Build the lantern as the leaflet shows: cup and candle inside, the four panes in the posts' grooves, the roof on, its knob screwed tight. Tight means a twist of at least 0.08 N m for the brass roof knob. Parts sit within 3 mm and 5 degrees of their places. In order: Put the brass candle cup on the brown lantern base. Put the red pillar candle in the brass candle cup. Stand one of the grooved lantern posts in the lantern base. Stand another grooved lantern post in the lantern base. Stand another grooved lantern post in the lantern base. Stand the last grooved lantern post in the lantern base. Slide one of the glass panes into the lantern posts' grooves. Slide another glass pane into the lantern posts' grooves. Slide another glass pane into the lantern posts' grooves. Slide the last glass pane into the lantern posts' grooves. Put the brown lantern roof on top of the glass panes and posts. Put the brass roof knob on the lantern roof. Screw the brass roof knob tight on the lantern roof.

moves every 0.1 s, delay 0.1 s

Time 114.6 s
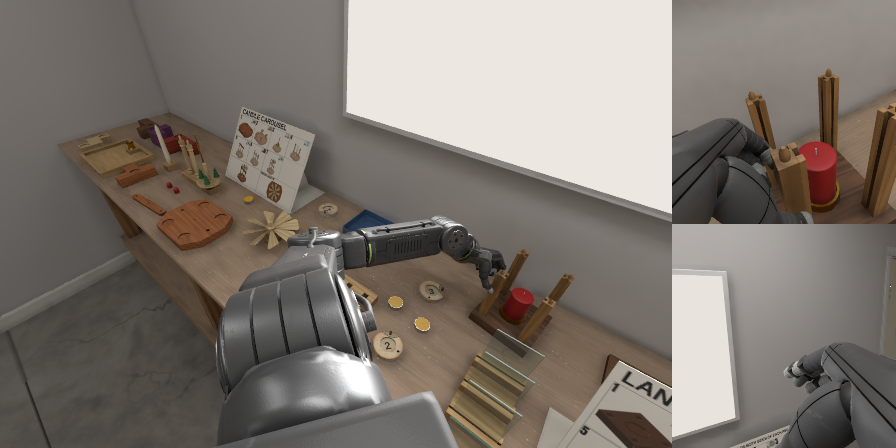C540 R629493208518562576594467504081t513490603i518589604m503589605r489590602l476588586e576534131 L597644373536585460422504438021t513484604i513438605m505463562r492465553l482467549e494598347 E577540

Lr500500502l500500501
hold
E497501
Lr500501501 E479506
E449514
E415524
E392531
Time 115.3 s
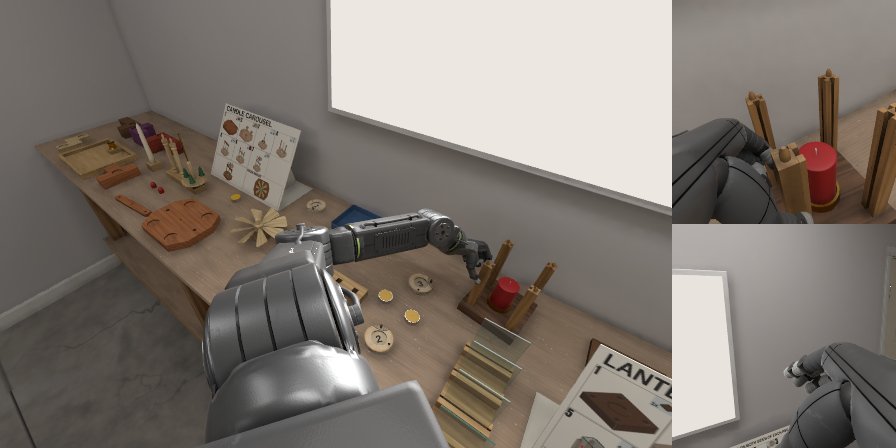C541 R630493218512562577594467512081t513490603i518589604m503589605r489590602l476588586e583533137 L586644380539585463427504432021t513484604i513437605m505463562r492466555l482467550e485598346 E572541

E386533
E400529
E432520
hold
hold
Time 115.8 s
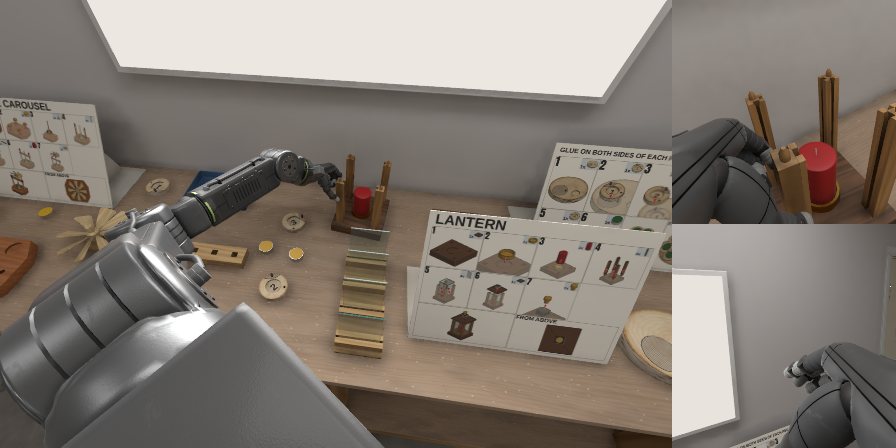C550 R619490288470562572573467559081t513490603i518589604m503589605r489590602l476588586e622530195 L496641402552585489474504404021t513484604i513437605m505463562r492466556l482467550e428595321 E540550

hold
hold
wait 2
L493489500
L487478501
L484466502
